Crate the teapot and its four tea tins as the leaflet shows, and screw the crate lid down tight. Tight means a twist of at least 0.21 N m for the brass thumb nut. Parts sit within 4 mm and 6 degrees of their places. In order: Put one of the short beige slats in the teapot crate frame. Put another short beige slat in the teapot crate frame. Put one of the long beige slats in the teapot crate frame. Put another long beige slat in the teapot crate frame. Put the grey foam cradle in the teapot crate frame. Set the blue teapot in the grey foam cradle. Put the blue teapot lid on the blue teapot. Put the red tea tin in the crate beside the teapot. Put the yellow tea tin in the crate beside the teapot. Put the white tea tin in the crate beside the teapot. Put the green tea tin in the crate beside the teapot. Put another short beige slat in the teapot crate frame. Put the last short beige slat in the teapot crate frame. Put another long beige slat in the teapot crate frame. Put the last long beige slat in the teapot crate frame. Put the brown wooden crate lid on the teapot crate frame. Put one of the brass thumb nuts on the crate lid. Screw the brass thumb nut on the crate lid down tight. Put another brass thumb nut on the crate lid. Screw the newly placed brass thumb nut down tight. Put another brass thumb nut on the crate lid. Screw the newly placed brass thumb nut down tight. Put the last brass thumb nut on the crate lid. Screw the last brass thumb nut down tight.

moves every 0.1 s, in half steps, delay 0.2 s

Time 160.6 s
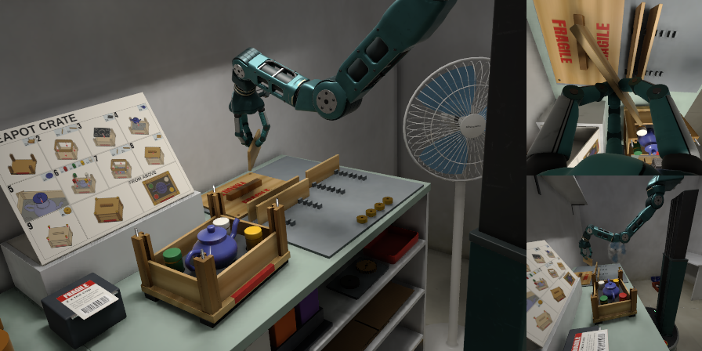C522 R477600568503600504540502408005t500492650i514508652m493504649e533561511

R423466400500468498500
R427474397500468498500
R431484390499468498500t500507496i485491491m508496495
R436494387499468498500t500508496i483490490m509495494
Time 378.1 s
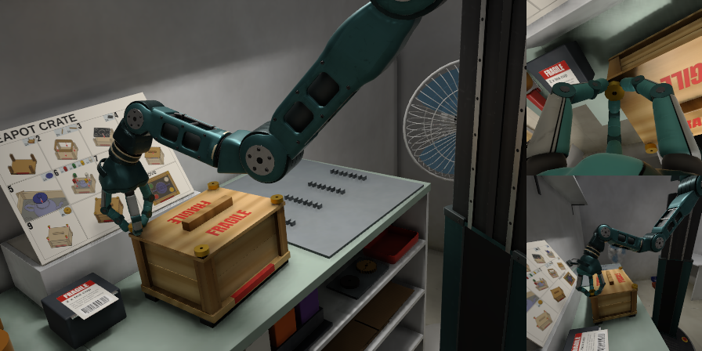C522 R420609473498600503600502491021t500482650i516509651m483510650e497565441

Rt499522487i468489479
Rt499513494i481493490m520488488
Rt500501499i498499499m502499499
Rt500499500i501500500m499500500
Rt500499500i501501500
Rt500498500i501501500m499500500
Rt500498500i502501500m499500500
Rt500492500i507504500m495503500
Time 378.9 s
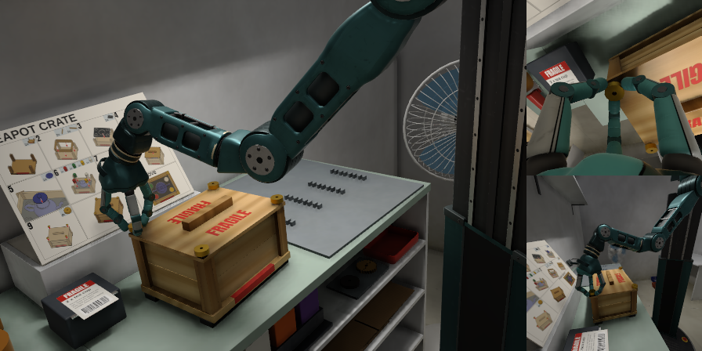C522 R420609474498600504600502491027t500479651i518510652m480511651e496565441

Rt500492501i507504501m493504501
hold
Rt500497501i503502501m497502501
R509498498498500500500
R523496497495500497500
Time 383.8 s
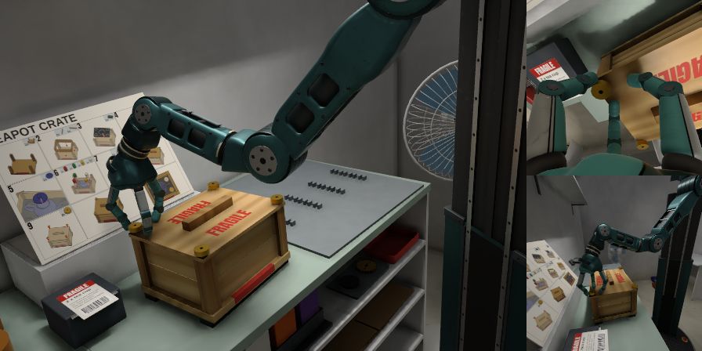C522 R426609477501600500600499491047t500465653i526515653m474515652e500566443

R533500483
R523502471t500504499
R509502461t500503499
R493502457t500501500
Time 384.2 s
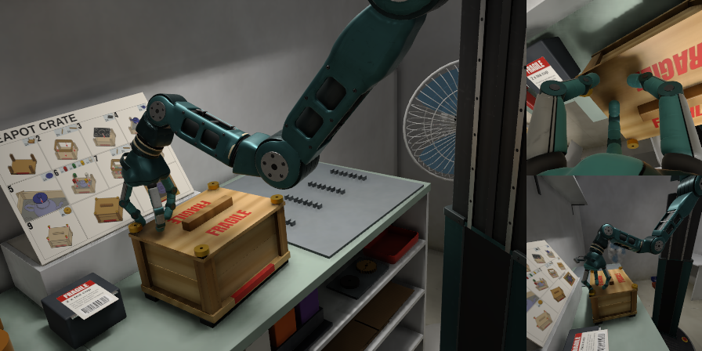C522 R433609476500600501600500491044t500470652i526515653m474515652e505570440

R480502462t500499501
R467502476t500497501
R463502493t500496501
R465500510t500495502
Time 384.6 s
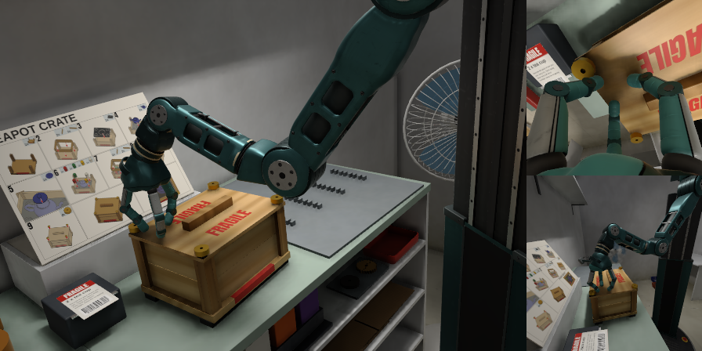C522 R430609468501600500600499491041t500474651i526515653m474515652e503571437

R472500524t500493502
R482498533t500493502
R494500534
R501500523t500499500
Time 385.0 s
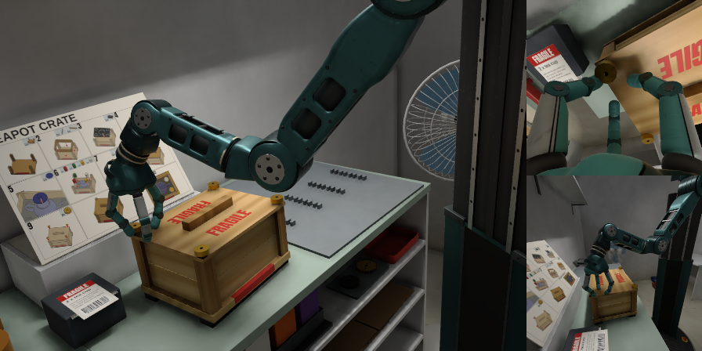C522 R425609469501600500600499492044t500469653i526515653m474515652e499567440

Rt500502500
Rt500503499
Rt500504499
Rt500506498
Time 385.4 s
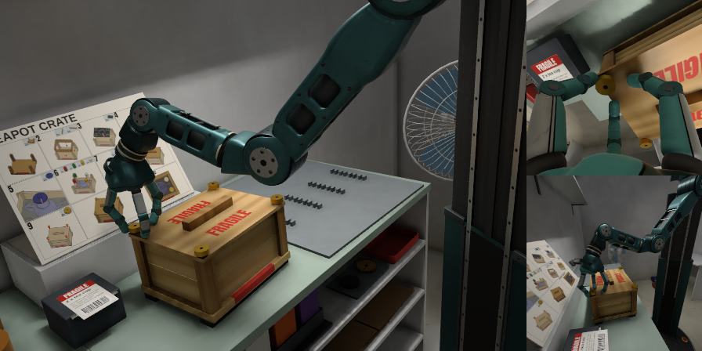C522 R424609473500600500600500492047t500465654i526515653m474515652e498566441

R504500507
R508500518t500507498
R515498526t500507498
R525498524t500508498
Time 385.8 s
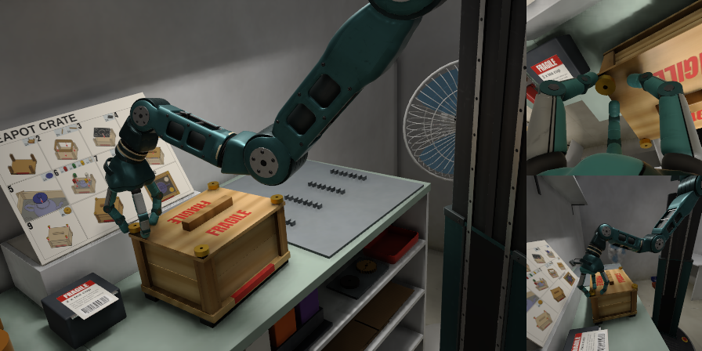C522 R424609473500600500600500492047t500465653i526515653m474515652e499566441

R534500514t500508498
R539500499t500509498
R535500483
R526500469
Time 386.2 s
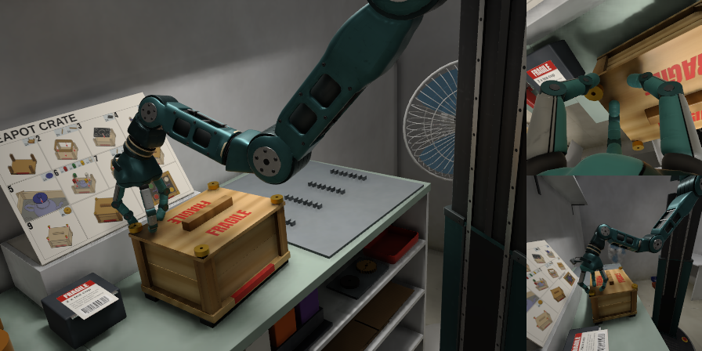C522 R429609478500600500600500491044t500470652i526515653m474515652e502568442

R511500463t500498501
R495502462t500495501
R480500471
R469502483t500495501
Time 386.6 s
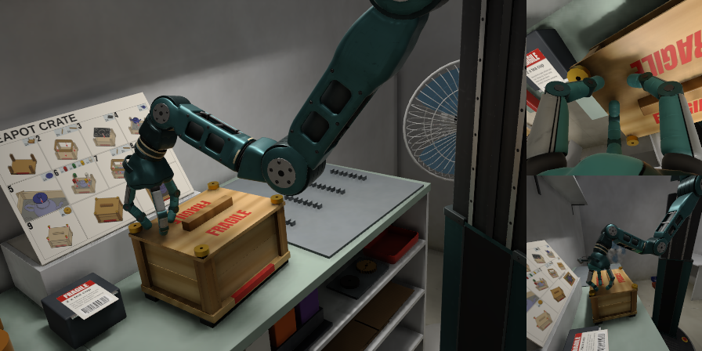C522 R433609471500600500600500491041t500474652i526515653m474515652e505571438

R464500498t500495501
R465500510t500493502
R470500522t500492502
R482500533t500493502
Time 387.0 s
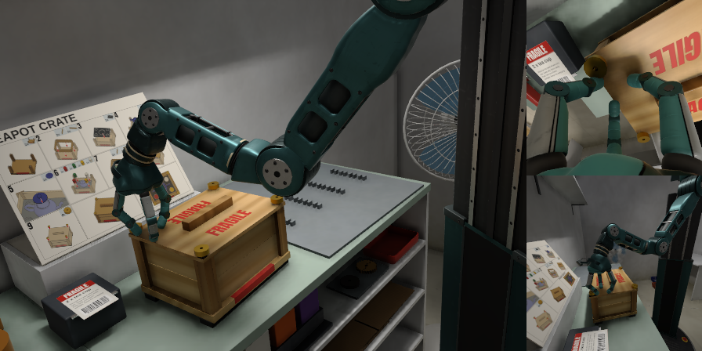C522 R428609468501600500600499492041t500474651i526515653m474515652e501569438

R495500540t500495502
R505500538t500499501
R515500532t500502500
R524498522t500503499
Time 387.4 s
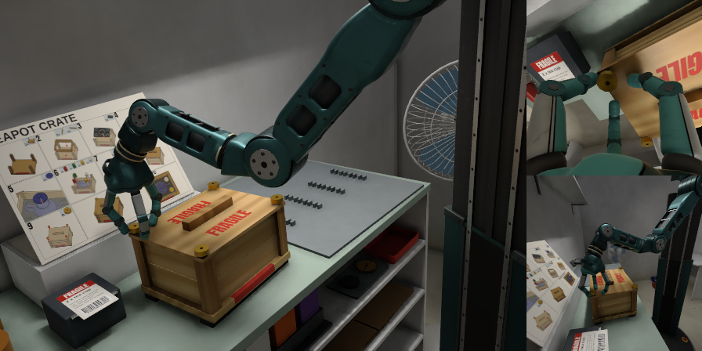C522 R425609474501600500600499492047t500464654i526515653m474515652e498566441

R531500509t500504499
R533500498t500505499
R532502485t500505499
R525500471t500506498
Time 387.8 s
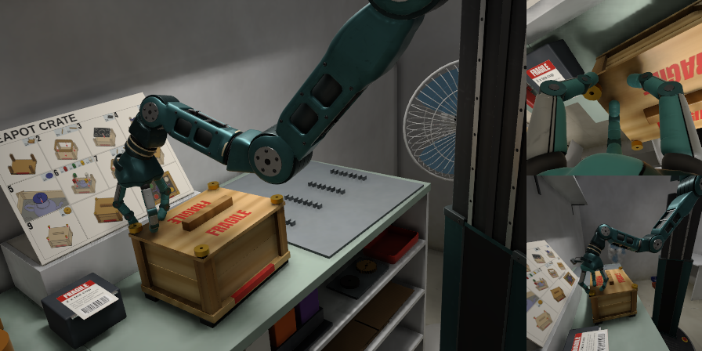C522 R429609477500600500600500491047t500465654i526515653m474515652e502568442

R511500460t500505498
R494500454
R478502462
R468502480t500498501
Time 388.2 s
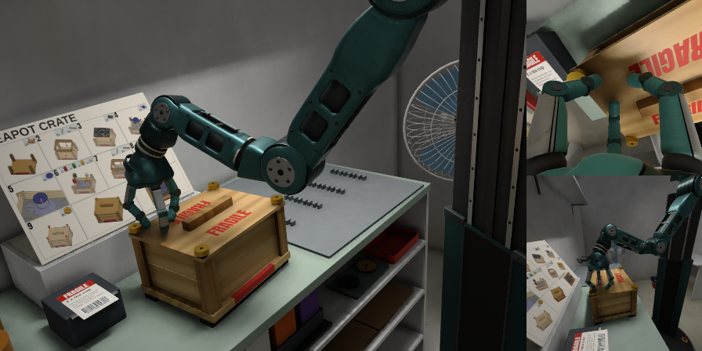C522 R433609472500600500600500491042t500473651i526515653m474515652e505571438

R464502498t500497501
R466500513t500495502
R474498523t500493502
R485498531t500493502
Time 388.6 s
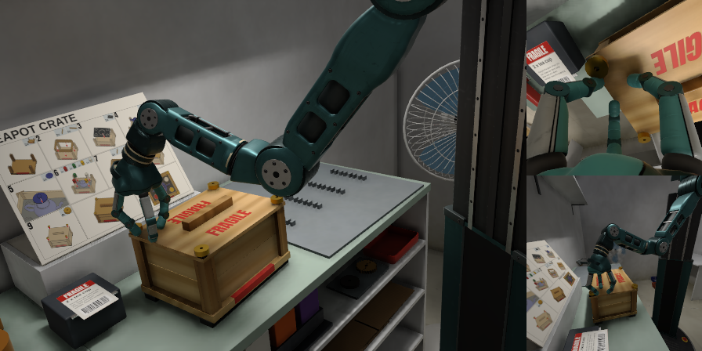C522 R427609468501600500600499492040t500475651i526515653m474515652e501569438

R495500540t500495502
R505500542
R514500536
R525500524t500504499
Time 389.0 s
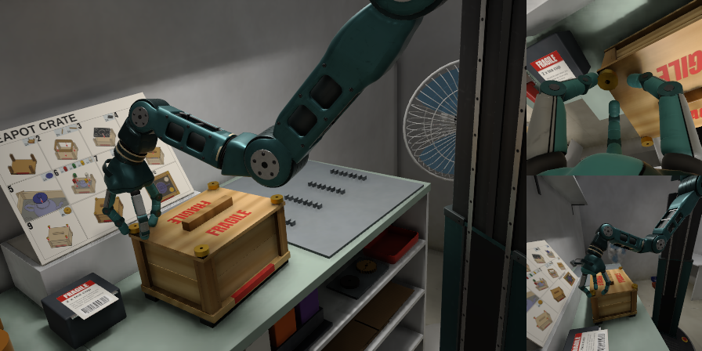C522 R424609473501600500600499492047t500465654i526515653m474515652e498566441

R531500509t500504499
R536500496t500505498
R533500483
R523500471t500504498
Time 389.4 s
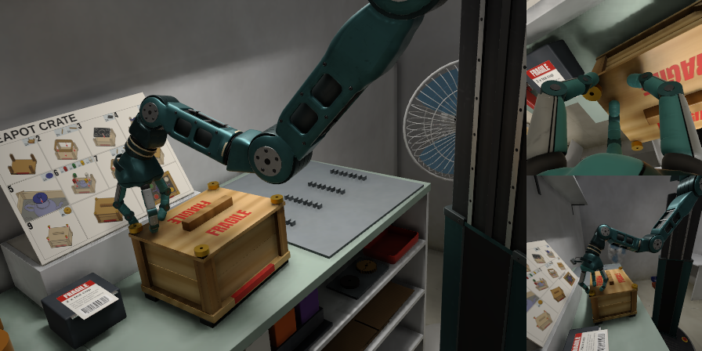C522 R430609477500600500600500491045t500467653i526515653m474515652e502568442

R509500461
R493500457
R480500464
R468502478t500498501
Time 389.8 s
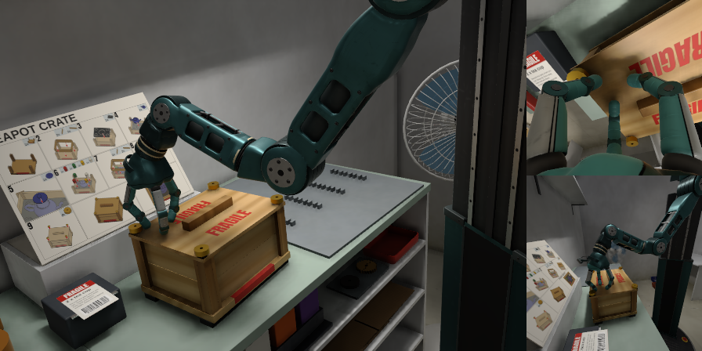C522 R433609472500600500600500491042t500473651i526515653m474515652e505571438

R462502495t500496502
R465500510t500496502
R472498522t500494502
R485498531t500494502
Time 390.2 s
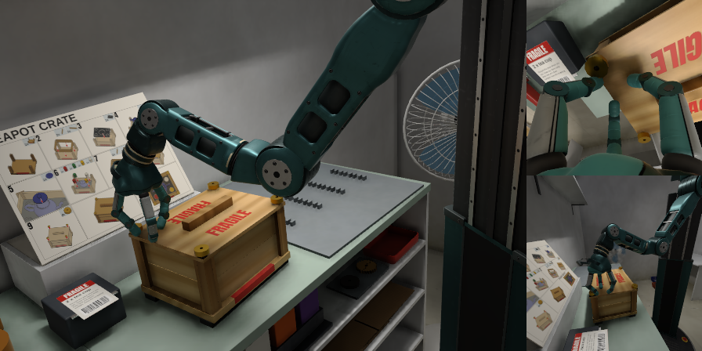C522 R427609468501600500600499492041t500474651i526515653m474515652e501569438

R496500534
R503500523
R504500511t500502499
Rt500503499
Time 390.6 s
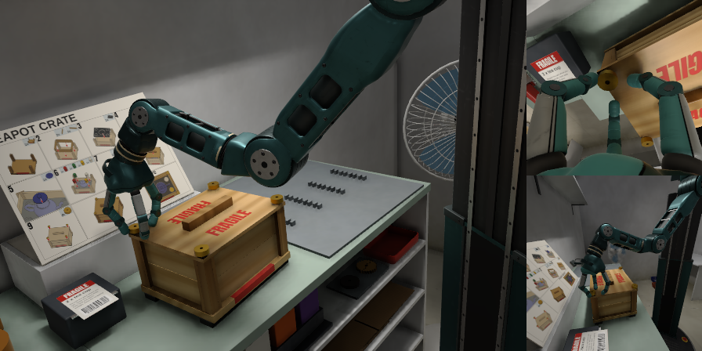C522 R424609472501600500600499492047t500465654i526515653m474515652e498566441

Rt500504499
Rt500505499
R504500507t500506498
R508500518t500507498
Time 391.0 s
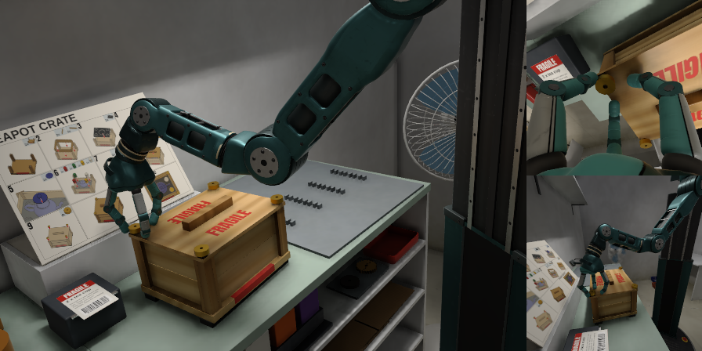C522 R424609473500600500600500492047t500465654i526515653m474515652e498566441

R515500526t500507498
R525498524t500508498
R536498514
R541500501t500508498
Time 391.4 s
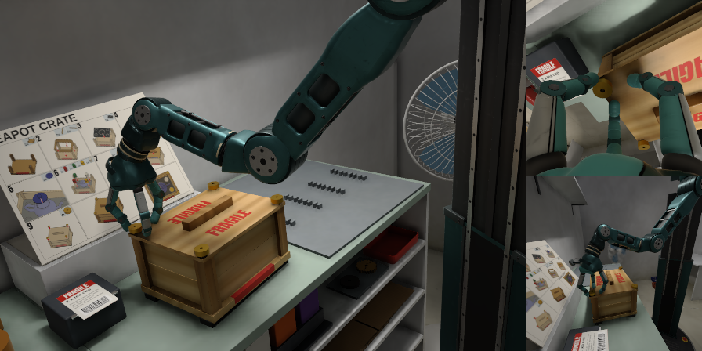C522 R425609476500600500600500492046t500467653i526515653m474515652e499566442

R537502484
R526500469
R511500463t500498501
R495502462t500496501
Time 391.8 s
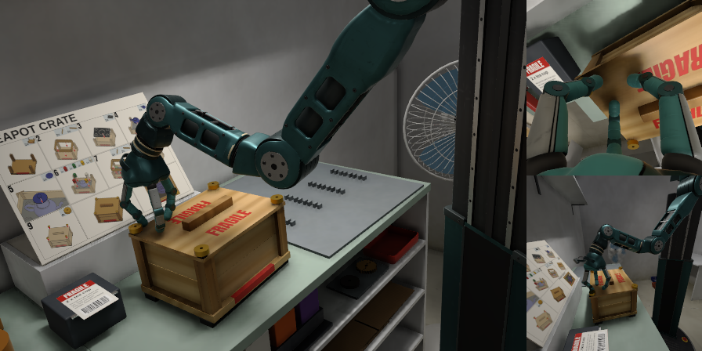C522 R433609475500600500600500491041t500474651i526515653m474515652e505570440

R480500471t500496501
R469500483t500495501
R464500496
R465500510t500493502
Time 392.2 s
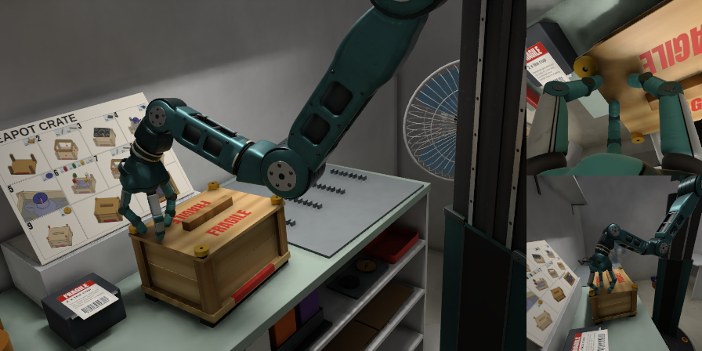C522 R431609468501600500600499491041t500474651i526515653m474515652e503571437

R472500522t500492502
R482500533t500493502
R495500540
R505500538
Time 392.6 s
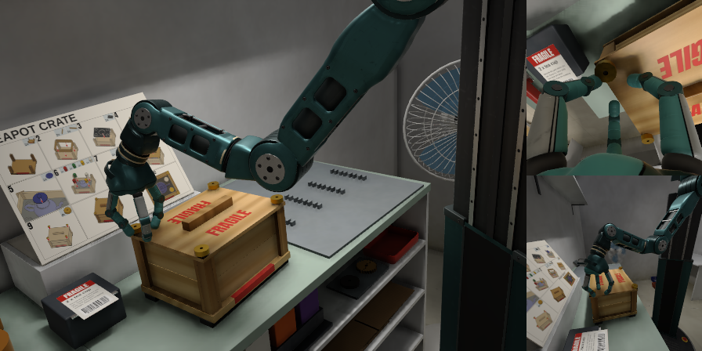C522 R425609469501600500600499492045t500468653i526515653m474515652e499567440

R515500532t500502500
R524498522t500503499
R525498516t500505499
R515500514t500505499
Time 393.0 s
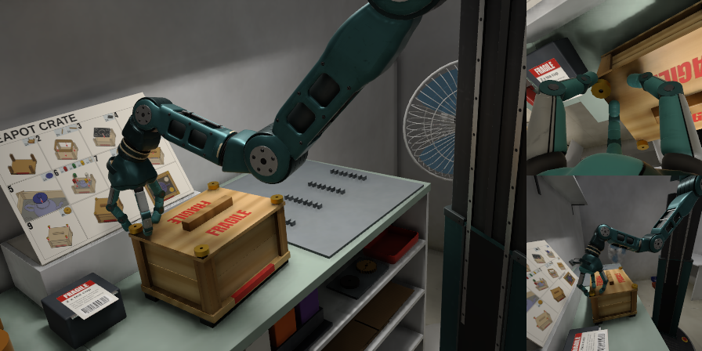C522 R426609476501600500600499491047t500465654i526515653m474515652e500566443

R495502511t500505499
R470500503t500502499
R460500487
R462500469
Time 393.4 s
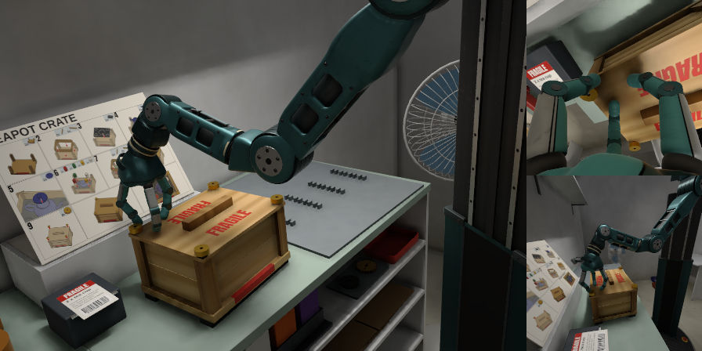C522 R427609479501600500600499491044t500470653i526515653m474515652e499565444

R473500465500484500500
R489498477500450500500
R499498494500424502500
R501498502500416502500
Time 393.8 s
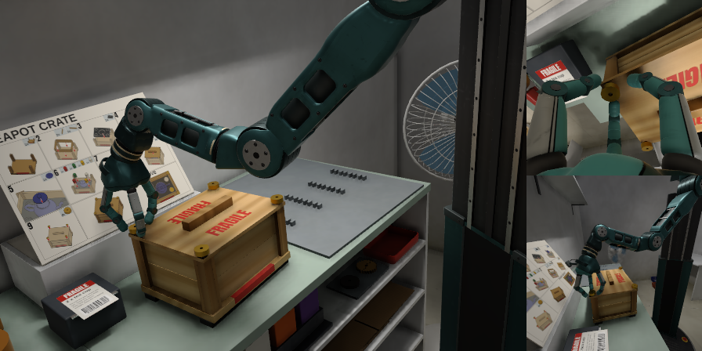C522 R420609473501600500600499500043t500470652i526515653m474515652e495562443

R501500504498414500500
R500500502498412500500
R498498500498418500500
R498498500500426500500
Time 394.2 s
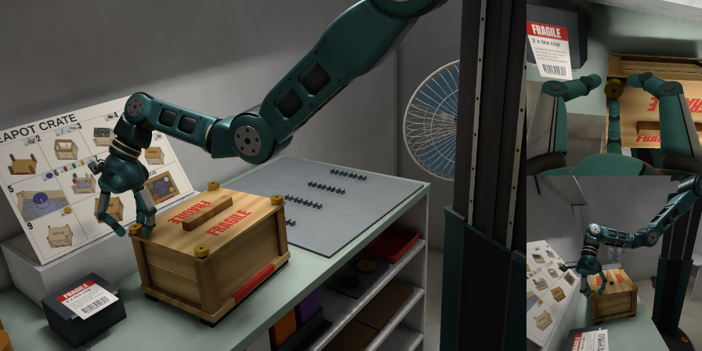C522 R421609473501600500577499564043t500470652i526515653m474515652e490554450

R500498500500432500500
R502500500500454502500
hold
hold
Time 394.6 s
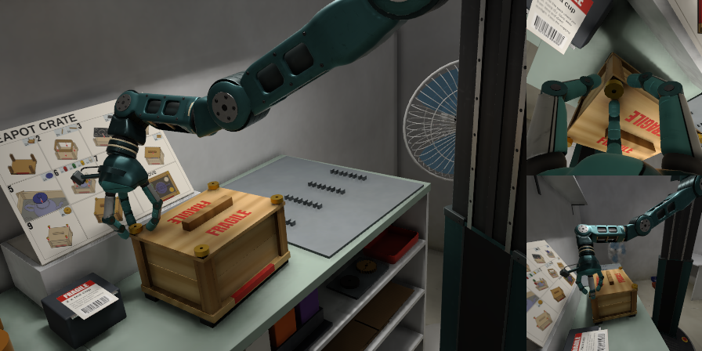C522 R420609473500600501542499591043t500470652i526515653m474515652e483540455

hold
R500500498500500498500t500501500i498499500m501499500
Rt500506500i493496500m506497500
Rt500511500i489494500m510494500
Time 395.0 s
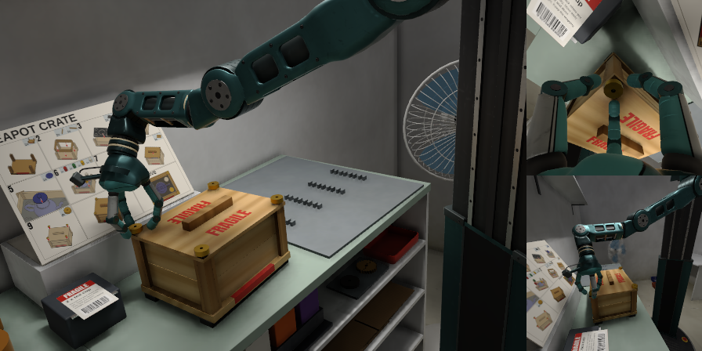C522 R421609473500600501539500592043t500470652i526515653m474515652e483539455

Rt500511500i489494500m510494500
Rt500509500i495497499m509495500
R500500500t500501500m501500500
Rt500509495i486492492m512493493
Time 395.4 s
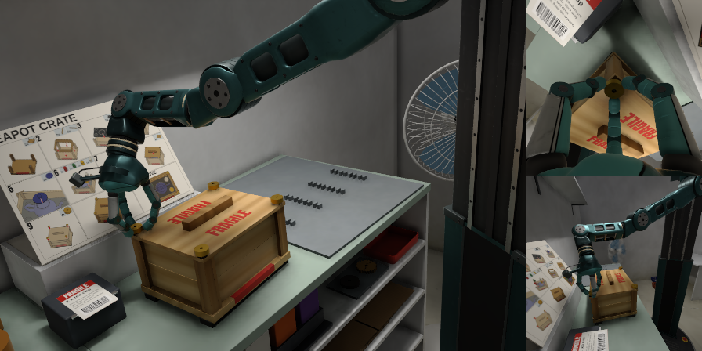C522 R421609473501600501539499592024t500480653i517510654m482510653e482539455

Rt500520489i473484482m525486483
Rt500529482i464479471m535480472
Ri465480472m533481474
Ri466480473
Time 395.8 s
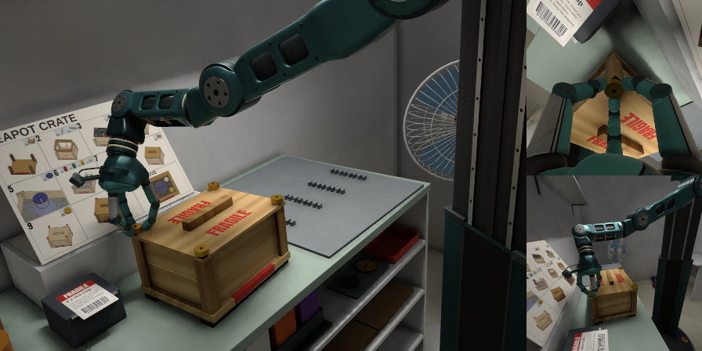C522 R421609473501600501539499592021t500480652i516509652m483510652e482539455

Rt500528483
R500498500500502500500
R500498500500522500500
R500498500500546500500
R500498500500564502500
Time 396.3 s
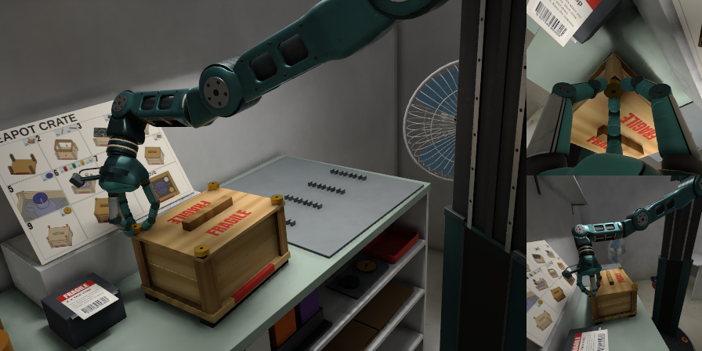C522 R421609473501600500540499592021t500481652i515509652m484509652e483541454

R500498500500574502500
R500498500502578500500
R498498500502578500500
R498498500500580500500
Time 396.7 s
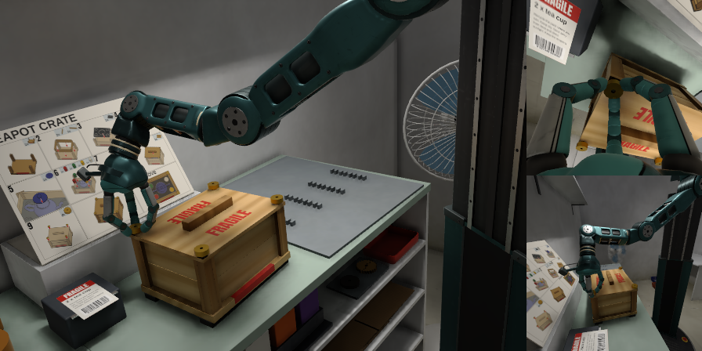C522 R421609473500600500578500563021t500480652i515509652m484509652e491555449

R498498500500580500500
R498498500502578500500
R498498500502580500500i467480474m532481475
R498498500502566500500
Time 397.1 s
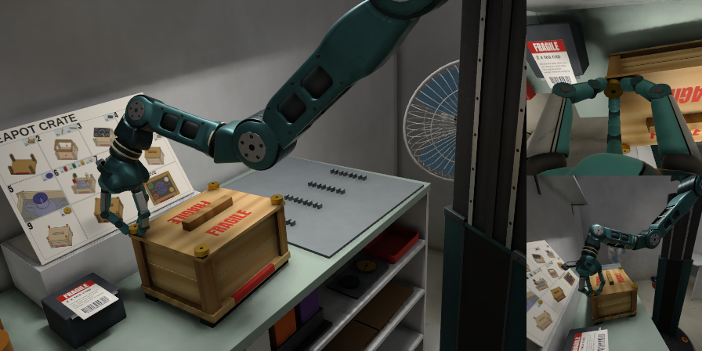C522 R421610473501600500599499510021t500481652i515509652m484509652e495563443

R498498501502534500500
R498498501500510500500i467479474m532481475
R500498502500502500500i466479473m532481475
Ri466479473m532481475
